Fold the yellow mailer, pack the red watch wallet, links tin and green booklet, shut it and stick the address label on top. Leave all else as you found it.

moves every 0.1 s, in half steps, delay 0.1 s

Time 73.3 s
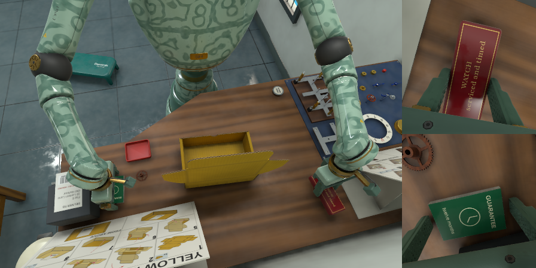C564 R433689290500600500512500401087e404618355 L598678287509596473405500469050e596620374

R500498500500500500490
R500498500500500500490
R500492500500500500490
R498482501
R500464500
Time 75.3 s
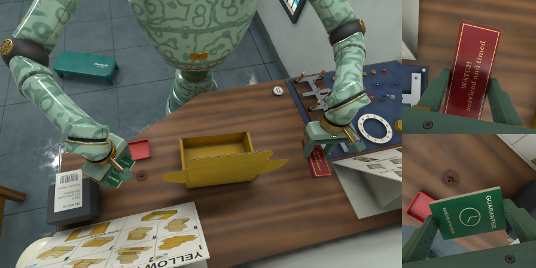C564 R446660301499600499438499421088e395605353 L584662315500596471400501504050e615620397

R556490546499592498500 L394474548504578502500
R546502539500580497500 L387482538501580502500
R535510531500568497500 L381490530501582502500
R521508519502542499500 L379498521501580502500
R508502507502516499500 L381506510501576502500e438528449
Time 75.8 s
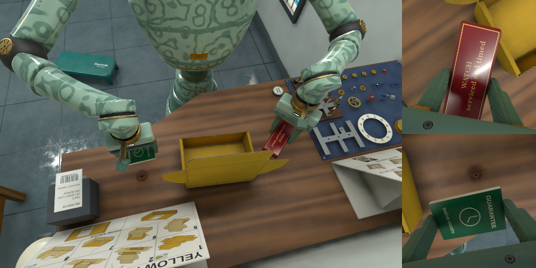C564 R458659312500600500401500484088e397604351 L555657326481596480429501571050e609622390

L384518501501570502500e425532448
L390528496501564502500e420528452
L400538489500552500500e419524460
L411546481500540500500e418524469
L422554475498522501500
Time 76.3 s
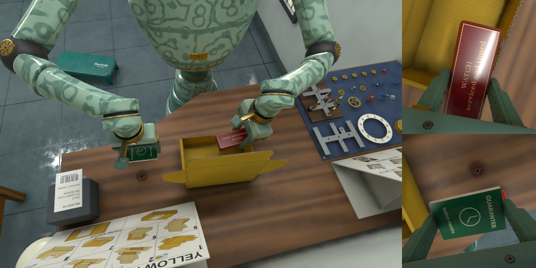C564 R459659312500600500401500487088e397604351 L525664324473596495481500598050e587630377

L436558473498506501500
L450560472498500501500
L463558473
L479552481
L494544492
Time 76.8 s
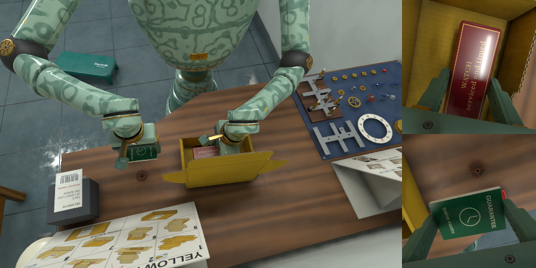C564 R459659312500600500401500487088e397604351 L510680317472596497488500599050e571633375

L502530499
L503518500500498500516
L503508500
hold
hold
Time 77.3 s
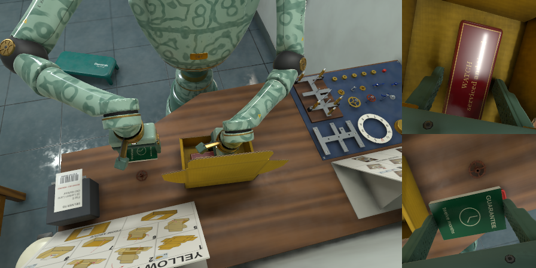C564 R459659312500600500401500487088e397604351 L510686316473596497488500599066e570634376

hold
hold
L500484500
L500464500
L500442503
L506428505
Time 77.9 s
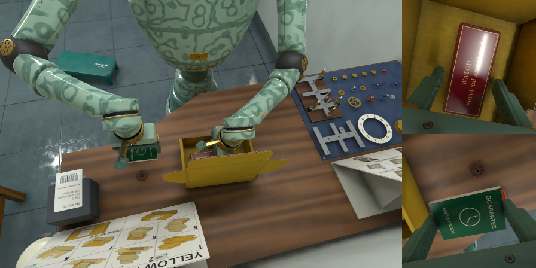C564 R459660312500600500401500487088e397604351 L510679316473596496487500599066e572633374

L541432512
L580442518
L602452527
L608456535500500497500e590480536
L609462547502500496500e590478546
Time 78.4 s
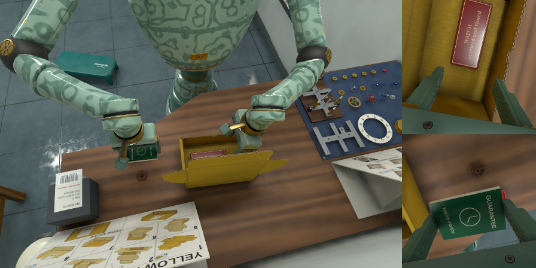C564 R459659312500600500401500487088e397604351 L531664322473596496487501599066e592628379

L607468555504500495500e593472553
L609474564504500495500e593468563
L608480570502502493503e589466574
L603486576502502493500
L597492582502500493500
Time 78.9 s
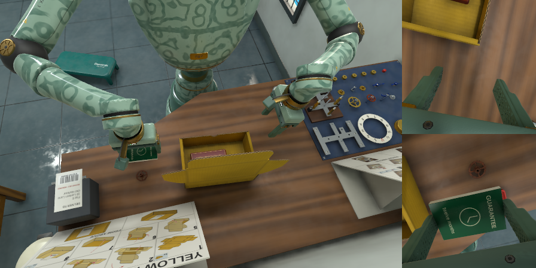C564 R459660312500600500401500487088e397604351 L559657339478598497488501599069e616619397

L589500588502500493500
L582506591502500493500e560442602
L573512593502500493500e552430601
L561516594e546408593
L547520592502502496500
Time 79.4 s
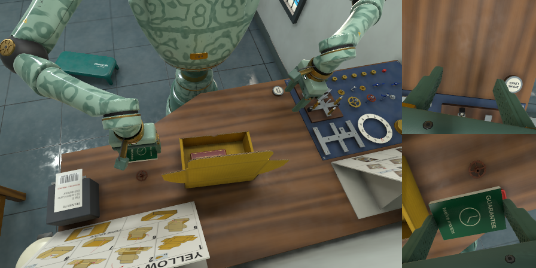C564 R459659312500600500401500487088e397604351 L581660366484599497487501599069e632600424

L533524590501502494500
L516528583
L498528576502502499500
L486528565
L477526554
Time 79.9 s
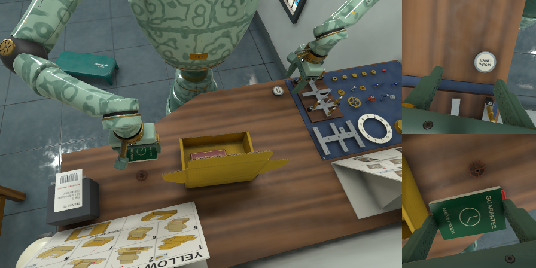C564 R459660312500600500401500487088e397604351 L583668385486599498488500599069e636574427

L484516532
hold
hold
hold
L497540502
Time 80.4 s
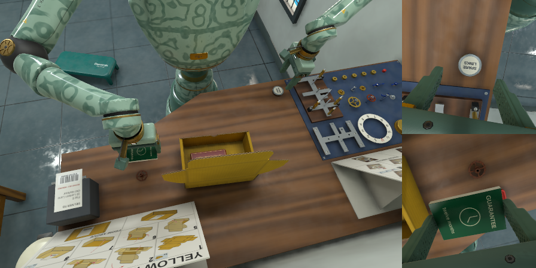C564 R459659312500600500401500487088e397604351 L581670389486599498488500599069e636575428

L491580504500500500492
L494586505
L498570504
L498540501
hold
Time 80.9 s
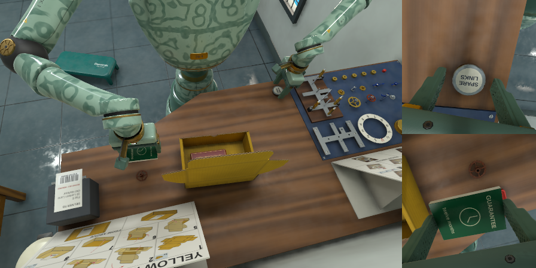C564 R459659312500600500401500487088e397604351 L579688389486599498488500599061e632598435

hold
L500498500500500500460
L500498500500500500460
L498498501500500500460
L498500501500500500490
L500498500500500500490
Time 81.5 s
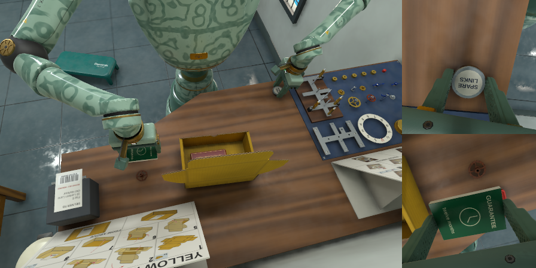C564 R459659312500600500401500487088e397604351 L579688389486599498488500599043e632598436

L500490500500500500490
L500480500
L500462500
L500450500
L500466500
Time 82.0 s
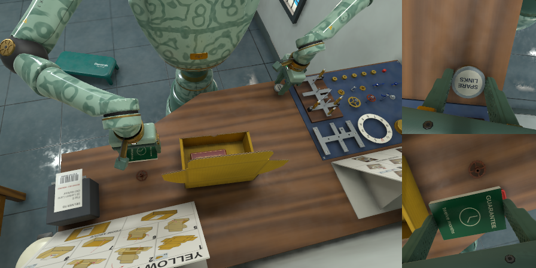C564 R459659312500600500401500487088e397604351 L579680389486599498488500599043e634590433

L500488500
hold
hold
L510470480
L519442459
L509430444
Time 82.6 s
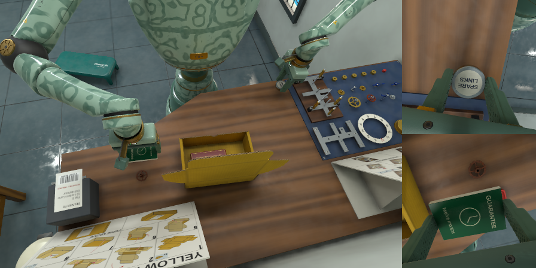C564 R459659312500600500401500487088e397604351 L581675386486599498488500599043e635583430

L493428436500498500500
L472430431
L454434427500498500500
L437442420
L425452414
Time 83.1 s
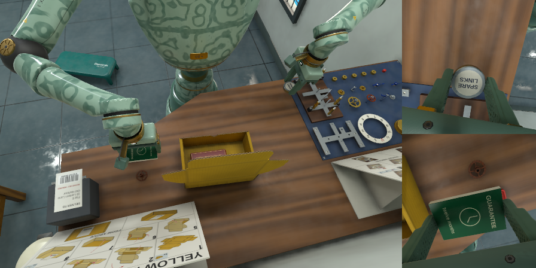C564 R459659312500600500401500487088e397604351 L575656369486599498487500599043e630605420

L415464414
L409474416
L407490417
L408506418
L414526419
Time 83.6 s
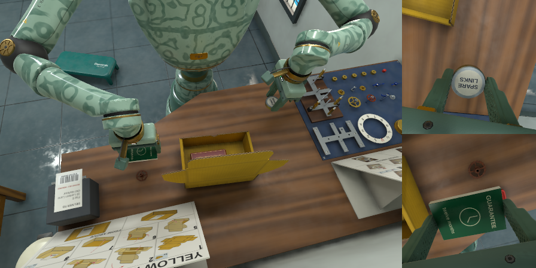C564 R459659312500600500401500487088e397604351 L551649346487599499488499599043e611616387

L422544423e408548446
L435562431
L449574441
L463584450
L479586458
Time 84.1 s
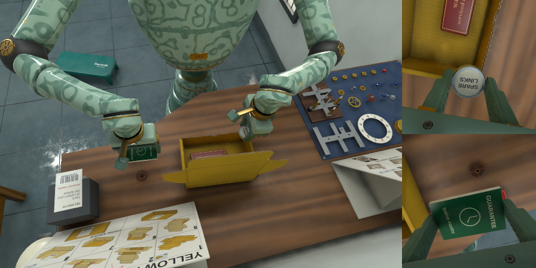C564 R459659312500600500401500487088e397604351 L533664326486599500488499599043e589628377

L491584464
L498578474
L502564486497500500500
L503548498e486520518
L504532502
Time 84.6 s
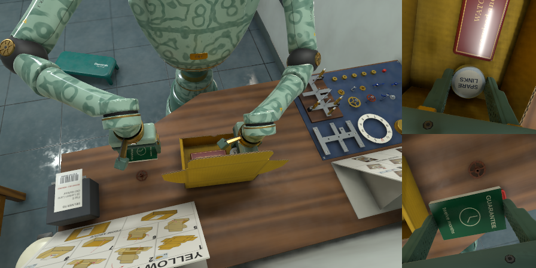C564 R459659312500600500401500487088e397604351 L530683319487599499488499599043e580634379

L502518503498500501513
hold
hold
hold
hold
hold
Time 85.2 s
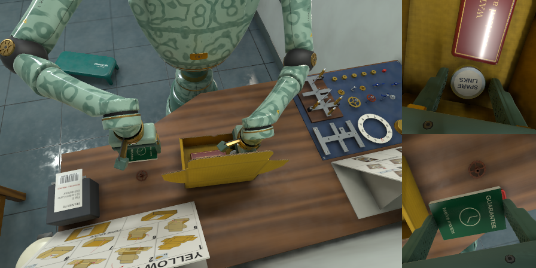C564 R459659312500600500401500487088e397604351 L531687319486599498488500599056e580635380

R540492503 L500484500
R579486507 L500466500
R605492508498500501500 L503444500
R615502508 L502424506
R620514509 L500408517
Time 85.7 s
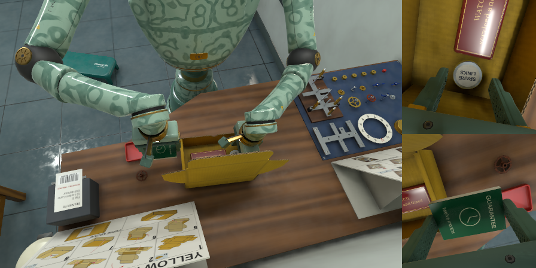C564 R479659314499600500401499487088e413604343 L531675320486599498488501599056e583632378

R620524509 L501396524502500499495
R613540509e605532498 L510388520502500496500
R599556510 L519382509502500493495
R570570508 L530384490503500490500
R541576505 L542392472503498490495
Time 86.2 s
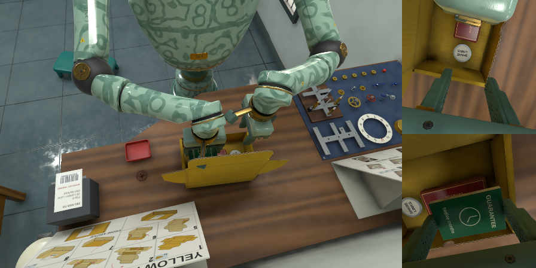C564 R507671316499600500401499488088e440612343 L535646323491600498488501599045e593614368

R517564503 L550406456503498490500e517416463
R503546500 L557422443503500490495e509424469
R497530500 L557444436501500492500e507428475
R498516501500500500511 L556464434500500493500e499446481
L547490443
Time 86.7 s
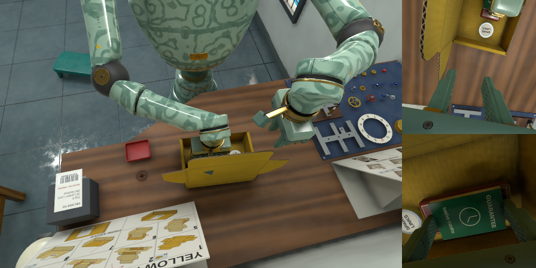C564 R509682316500600500401500488089e444617346 L550628307499600500487500599036e596594360

L537512456
R500500500 L521516475
L507508492499500498500
hold
hold
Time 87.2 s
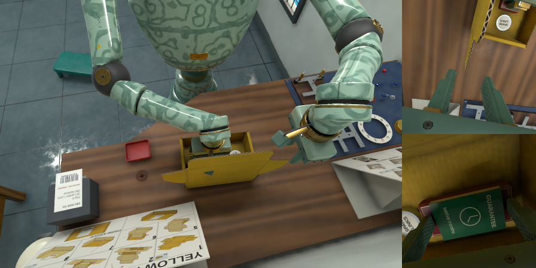C564 R509683316500600500401500488099e444617346 L555630301500600500487500599036e594596359

L498500501500500500500
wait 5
L498498501
hold
hold
hold
R500478503
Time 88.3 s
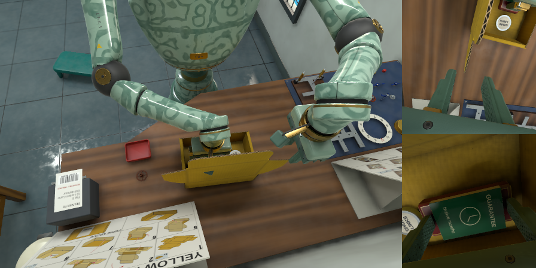C564 R509683316500600500401500488099e444617346 L555629301500600500487500599036e594596359

R500456503
R497442500
R493438498
R488436497
R480436497500500500493
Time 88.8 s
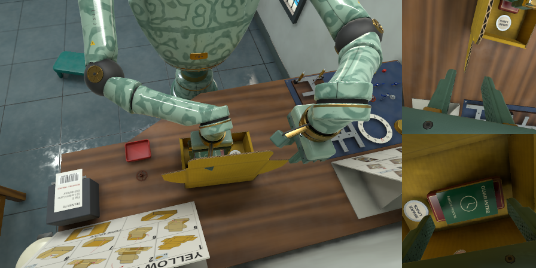C564 R508670316500600500401500487099e440611342 L555629301500600500487500599036e594596359

R475436496
R470436492500500500483
R463440490500498500500
R458444486498492497490
R454450484491474487500
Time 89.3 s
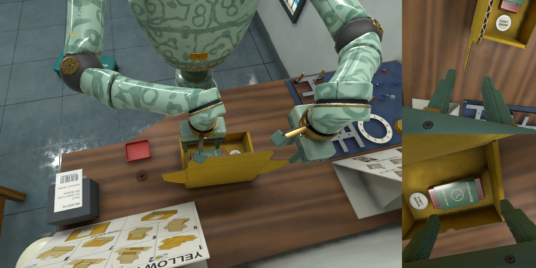C564 R500653314501600499401501486072e430601338 L555630301500600500487500599036e594596359

R450454482482452476491
R446460480475436466500e397538543
R445466479472426461490e396550558
R446474477469420461500e405548567
R448480473468418459491e422542567
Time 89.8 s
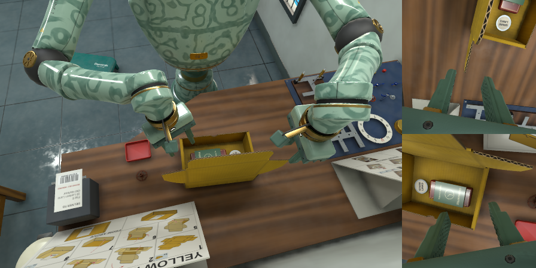C564 R486641308533594487426518436053e404610350 L554630301500600500487500599036e594596359

R450486469467418458500e445538560
R451494467468420456492e472532543
R456502463472426461500e501526519
R464510462474434467500
R477518462481454477500
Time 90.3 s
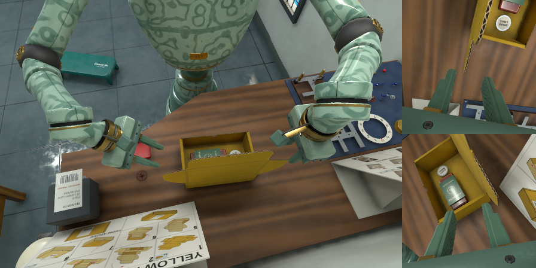C564 R473639299571571502495508400036e399617358 L554629301500600500487500599036e594596359

R484522465488476487500
R492522469494490495500
R497522475
R499514486
hold
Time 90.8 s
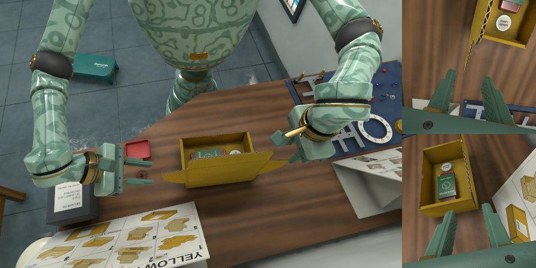C564 R470645290576564510513500401036e406617354 L554629301500600500487500599036e594596359

R501500502
hold
R503500500
R514510499 L499518498
R527524500 L498538497
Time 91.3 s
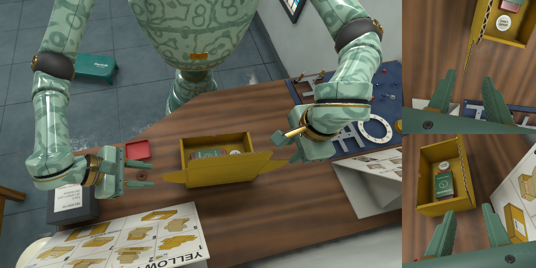C564 R471645290576564509512500401036e407618353 L554630301500600500487500599036e593597359

R536532501503500500500 L498550497503500500500
R540532500503500500488 L498552497503500500488
R534528500 L498546497
R527522500500500500471 L498534497500500500468
R516512501 L497518500
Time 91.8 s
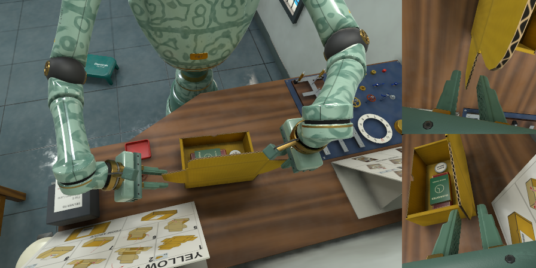C564 R480653289576564511512502401010e414621352 L554643300499600502487498599010e590604360

L498508501
hold
R506506501501502502500 L498508501502496499500
R507508512498526501500 L495508514499472498500e509510509
R506508525494556502500 L492508526494446499500
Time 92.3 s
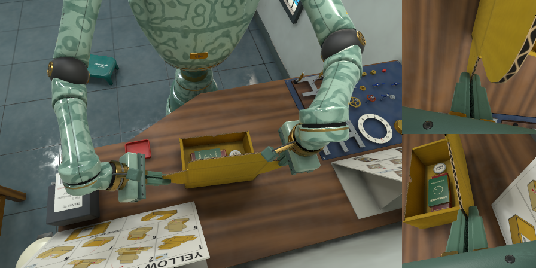C564 R480654289576564508509502400002e411623355 L554643300500600501484499599002e591604361

R509508536492572499500 L486508535493430500500
R516510538493578498500e459556600 L482510536493420500500
R520508537494580495500e494562596 L476510532494416502500
R528508534492580493500e541576597 L472512530492414503500
R532508531490580490500e594588602 L468512528489414505500
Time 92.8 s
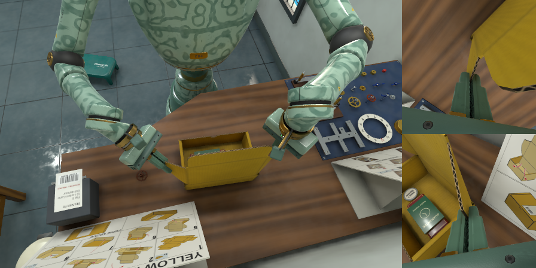C564 R482655299562562452442495419002e405640382 L550644308501600493424505565002e598604365

R533508528489582488500 L467512526489416508500
R532506524488582484500 L467514522487418509500
R528508522485576483500 L467514519483424510500e499512506
R521510519479558485500e608508580 L471518521478440511500
R513512518475536489500e542498551 L479522523473460507500
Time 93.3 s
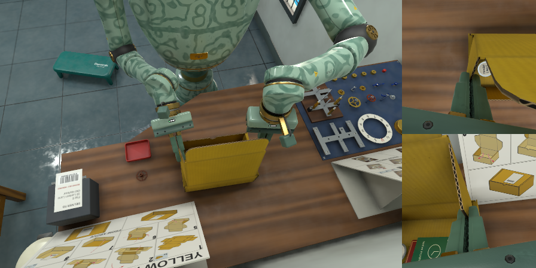C564 R490657305516548414402499481002e442654411 L541646314503598480400502496002e599606367

R505514516470514492500e490498534 L489526525468482501500
R499516516468498496500e464500526 L497528527468500496500
R498516514468490501500e457500519 L501528524470508492500
R498514511477490502500e465498510 L501522519477510492500
L500514510
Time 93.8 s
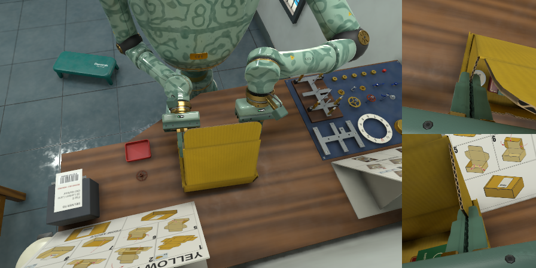C564 R490662309512520403401500488002e435653417 L539652320506588452401500487002e603614375

R502502503498498501500
L500504503
hold
L498504501502500499520
L496504498502498499500
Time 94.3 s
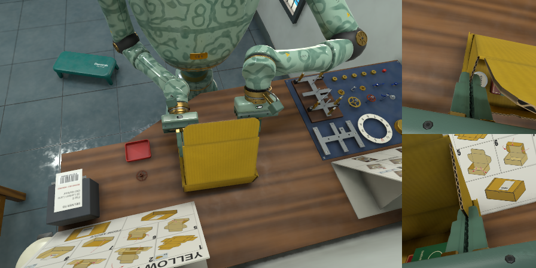C564 R490663309514518403401500486002e434653418 L539653321506586450401501489021e603615376

L497494502502496499515
L495466524
L492444540
L491438546
L493438542500508497500
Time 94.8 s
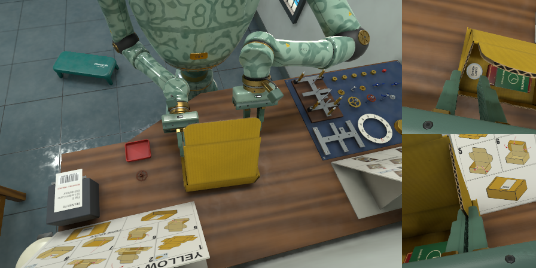C564 R490662309514518403401499486002e434653417 L538644328507586450401501487024e603611373

L494434532505526489500
L491430519509546479503
L488428501513564471500
L483430483515576467510e484452467
L480438465516582464500e472470468
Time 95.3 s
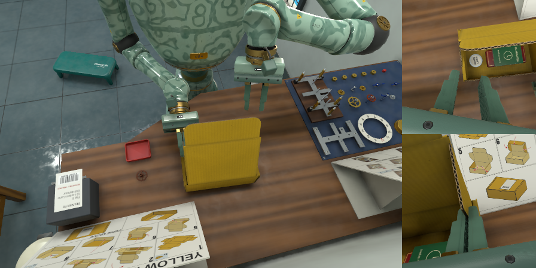C564 R490662309514518403401499486002e434653417 L535625331503589455408521534037e602597365

L475454452514586462511e459484468
L469470444514586462500
L465488439513580463511e446496467
L462502438511572467500e444500471
L460516442508558474511e442506475
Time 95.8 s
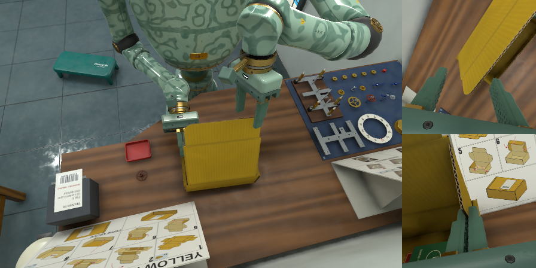C564 R490662309514518403401499486002e434653417 L525619314504594466474534590070e589594356

L460526445504536485500e441520484
L464534462502516493500e450530492
L476540501504504499500
L484552526507500502500
L488556528514496505500
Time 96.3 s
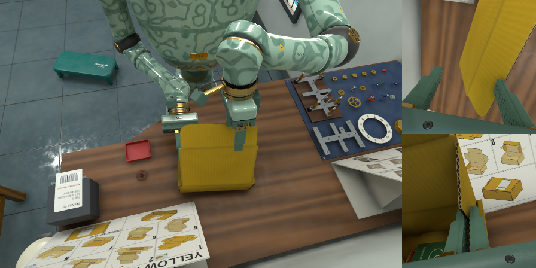C564 R490663309511518402401499488002e435653417 L519626311505596472488529595069e580598354

L494554522522496506500
L496554515525496507500
L497556510524496505500
L500552500525498504500e480530507
L501548494524498505497
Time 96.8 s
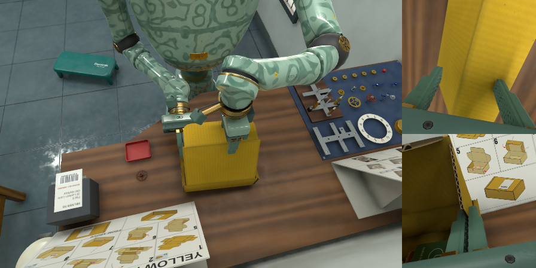C564 R490663309512518402401499487002e434653417 L518640314501600495487505599070e577604355

L503542490518498504500
L503534488508498501496
L503522488499498498500
L502514489489498498490
L501510492480498497500
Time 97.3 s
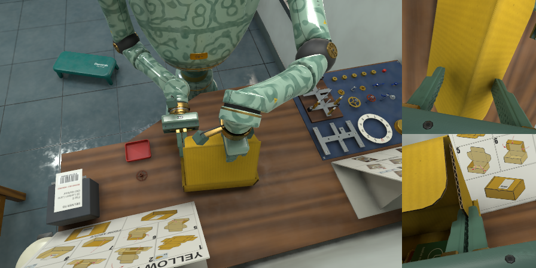C564 R490663309512519403401499487002e435653417 L518647311499600503487497599055e573608356

L503506498479498495483
L501504509
L498504514494498499500
hold
hold
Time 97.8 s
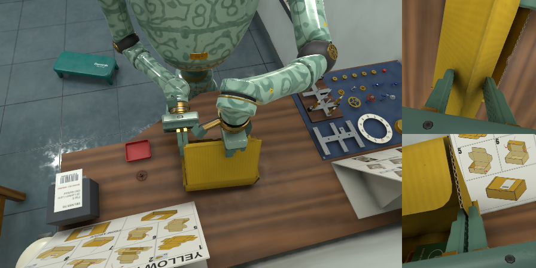C564 R490663309513518403401499486002e434653417 L518647312501600493487507599039e575610358

hold
R500496500499500498513
hold
R500500500
hold
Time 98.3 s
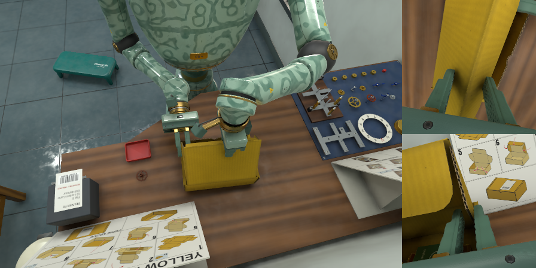C564 R490662309514517402401500486015e434653417 L518647312501600493487507599039e575610358

R498498511
R493492542
R489486573
R484482591 L501504502500498500500
R477480591498500501505e461478576 L501506504496498501500
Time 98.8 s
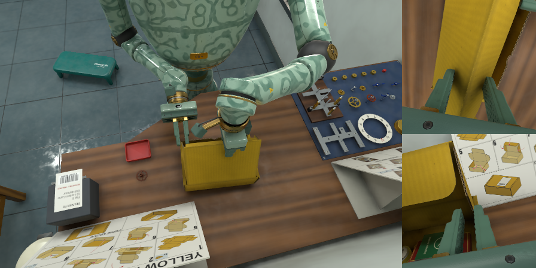C564 R488660323514518403401500486015e430651430 L518647312501600493487507599039e575610358

R462480577e448474565 L503514508486500498500
R441480551500500503500e435472547 L503522515475500496500
R414480508500498507500e416476514 L504532522464500494500e520552537
R395484475501492519500e390472479 L502536523461500494500e520558545
R384488463501482542500e355454447 L499540523458498493500e517554544
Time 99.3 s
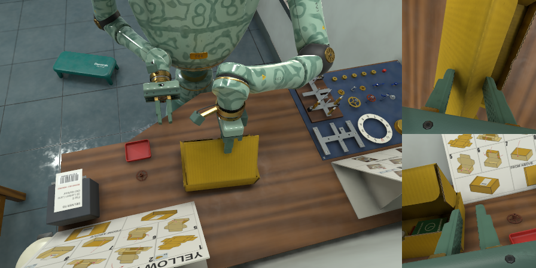C564 R469655332516519403402492483020e409644437 L518652316504595468488532594039e579619365

R380490461502472563503e332424422 L498540521458498493500
R379492460504466576500e328386403 L500540520462500496500
R379494460505464585500e343348394 L500536517465500496500
R380496461504462591500e375322393 L499532513468500496500
R383498462504462594500e411312399 L500528510473500497500
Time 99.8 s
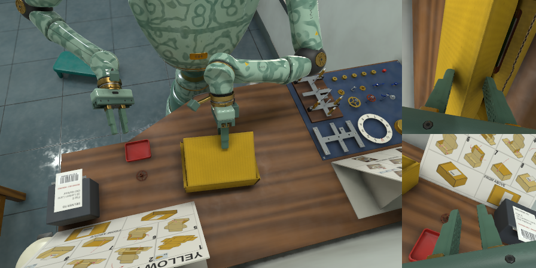C564 R436653321526537411441433455023e367609412 L518661320508578438490563577039e583629375

R387500464505462588500 L501524509478500497500
R390500464505466581503 L500518510494500499500
R398504468502472568500 L500514517528500504500
R408504473501480549504 L498510524556500509511e491492484
R422508478502490526500 L497508527564498510500e485486476
